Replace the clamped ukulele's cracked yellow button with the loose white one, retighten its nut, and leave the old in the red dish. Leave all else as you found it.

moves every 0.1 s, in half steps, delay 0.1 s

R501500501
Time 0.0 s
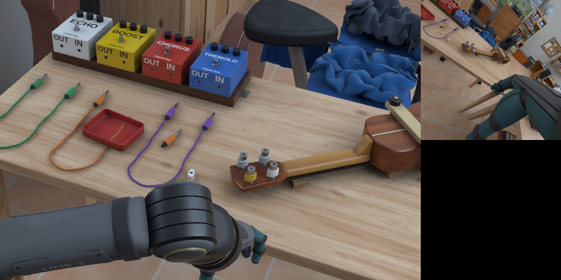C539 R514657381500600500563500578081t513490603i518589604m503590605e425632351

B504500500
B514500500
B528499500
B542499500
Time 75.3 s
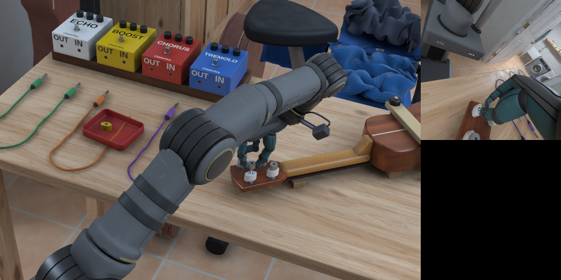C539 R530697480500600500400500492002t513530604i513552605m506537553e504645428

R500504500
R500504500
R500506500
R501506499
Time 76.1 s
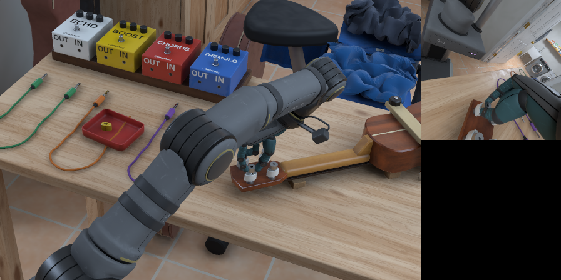C539 R530699480500600500400500492002t513530604i513552605m506537553e504646428

hold
hold
R501500499500512500500
R501500499500526500500
R501500499500548500500
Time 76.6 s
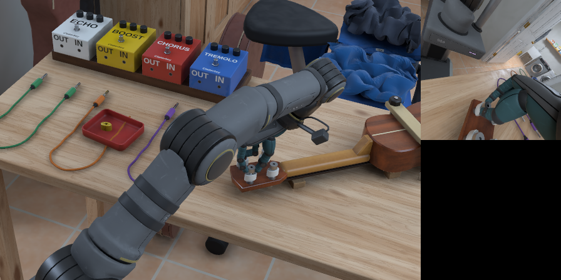C539 R530699480500600500400500493002t513530604i513552605m506537553e504645428

R501500499500570500500
R500500497500596500500e460444454
R500500497500618500500
R500500497500632500500
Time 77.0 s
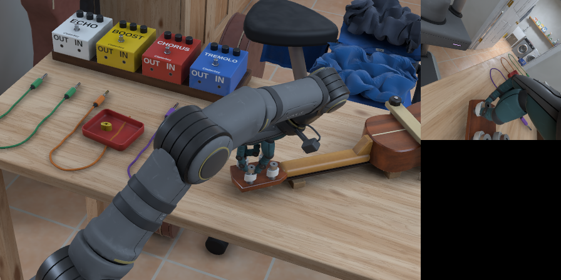C539 R530699480500600500403500526002t513530604i513552605m506537553e501640423

R500498497500638500500
R500500497500640500500
R500500497500640500500
R499500499500642500500
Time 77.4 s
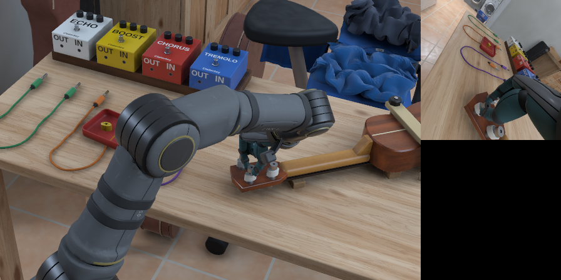C539 R530699480500600500446500584002t513530604i513552605m506537553e488629414

R499500499500638500500
R500500497501626499500
R500500497501608499500
R499500499501596499500
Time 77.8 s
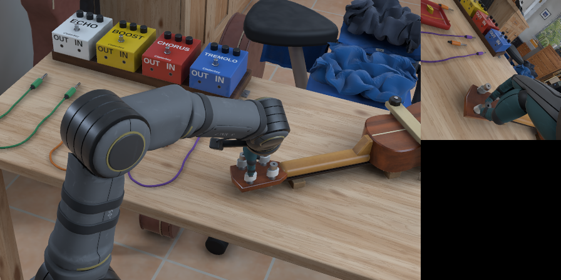C539 R530699480500600499519501598002t512530604i513552605m506537553e474623406

R499500501501588499500t502508498
R499500501501586499500
R499500501501584499500
R500500503499592499500
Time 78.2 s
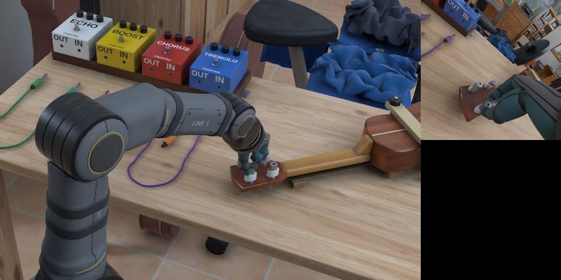C539 R529699480499600500566501576001t513532604i513553606m506537553e468622403

R500500503499606499500
R503500503498620496500
R503500503498632496500t501506498i501487496
R503498503498638496500
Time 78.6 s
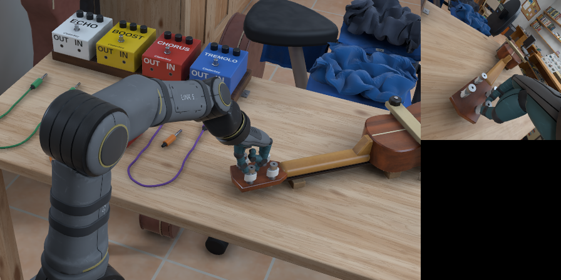C539 R529699480498600500595502530001t513532604i513554606m506537553e470623406

R503498503498640496500
R503500503497642497500
R503500503496642499500
R501500501497642500500
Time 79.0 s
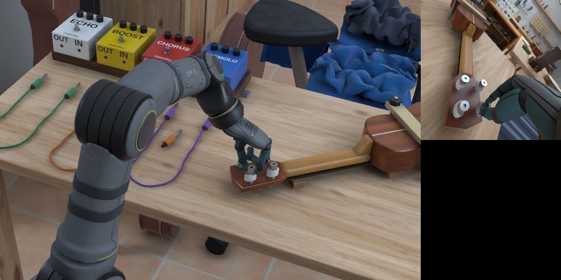C539 R529699481499600501590501456002t514530604i513552605m506537553e478627420

R501500501497640500500
R501500501497624500500
R500500500497584500500
R500500500
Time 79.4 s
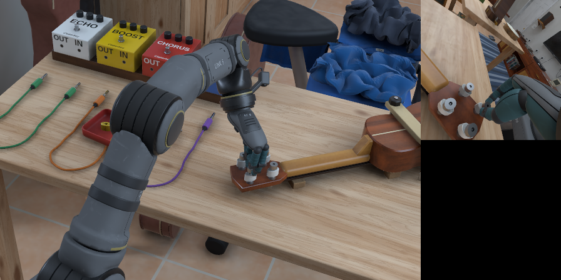C539 R530699481500600501534501406002t513530604i513552605m506537553e486638434

hold
hold
hold
Ri502491497
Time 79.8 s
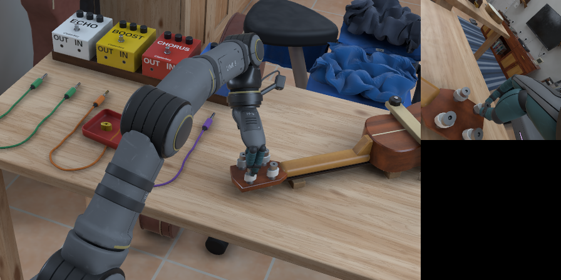C539 R530699481500600500515500401002t514530604i513552605m506537553e489642437

R500500500500498500500t500503499i500496499
Rt500499500i500501500
R500500500500494500500
R501500499500482500500t500498500i500502500
R501500499500462500500t500497500i500502500
R501498499500428500500t500497500i500503500
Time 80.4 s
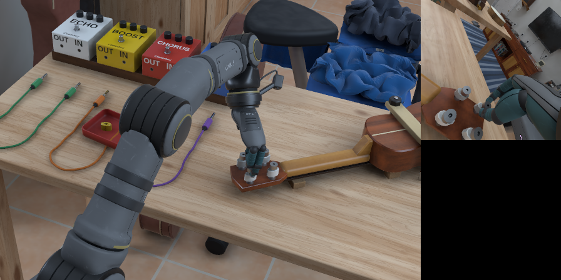C539 R530699481500600500521500402005t513528605i513554605m506537553e488641437

R501498499500394500500t500496500i500502500m500500502
R501498499500370500500i500500499m500500505
R499498499500358500500i500499500m500499506
R499498499500354500500m500498504
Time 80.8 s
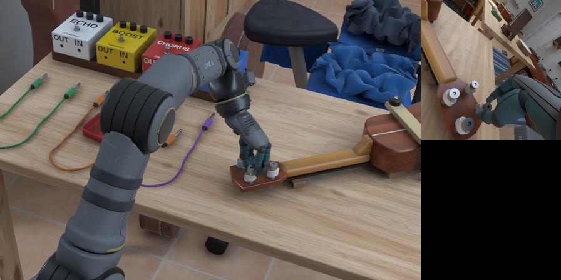C539 R530699481500600500570500429010t513524605i513556605m506537556e483633429

R499498499500352500500m500499503
R499500499500352500500
R499500499501354499500m500501503
R499500499501370499500m500500502
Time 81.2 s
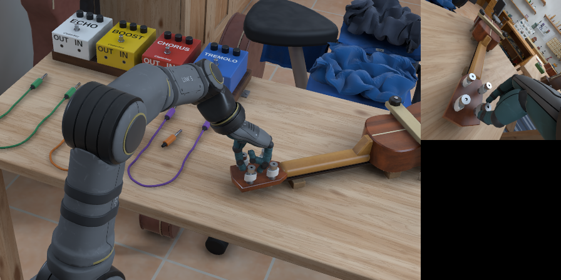C539 R530700481499600499600501502009t513524605i513556605m506536560e474625413

R501498499503386500500
R503498500503400500500m499500501
R506496500501406499500
R506496500503410497500
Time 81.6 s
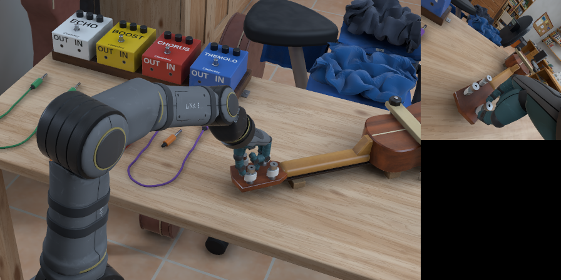C539 R529700480498600499579502561009t513524605i513556605m505536562e469622404

R506498500503412497500
R504498501501406499500
R503498503503392500500
R502496504503376500500
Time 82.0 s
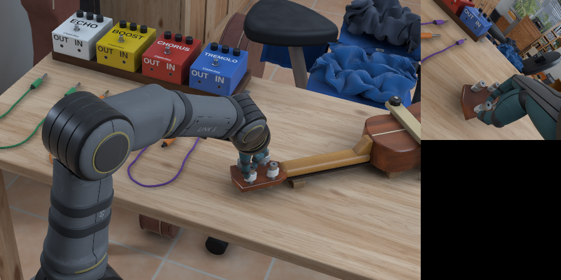C539 R530700480500600498541502591009t513524605i513556606m505536562e470623404

R503496505506364500500
R502496504506356500500e599534545
R501498501504352501500
R501498499501352501500
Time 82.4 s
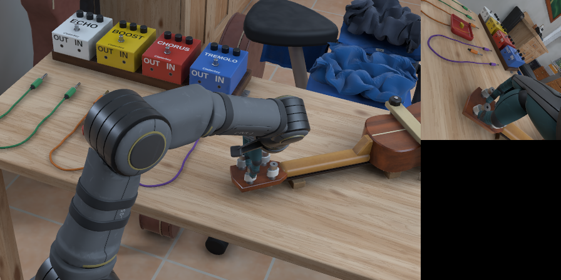C539 R530699481500600499468501595009t513524605i513556606m505536562e481626410

R501500499501352501500
R503500497501352501500
R503500497501352501500
R503500497499368501500
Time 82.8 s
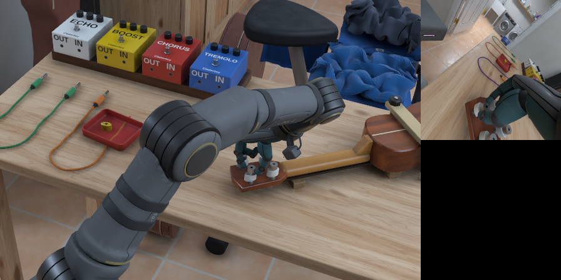C539 R530699481500600500409500541009t513524605i513556605m505536562e497635419

R501500499499408501500
hold
hold
hold
